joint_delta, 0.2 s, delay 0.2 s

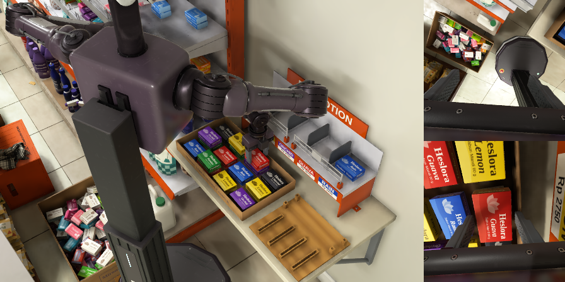R joints 67 44 -111 96 -54 -20 76, 387 -205 885, 0 0 -100, 88 -47 0, 65. L joints 103 86 -127 141 -73 -18 142, 260 291 1058, 0 0 -100, 0 -100 0, 110. Torso joints 925. Base. Camera -718 -750 2240, 58 39 -72, 52 -86 -5

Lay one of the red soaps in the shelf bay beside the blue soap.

R500498501498499501501487
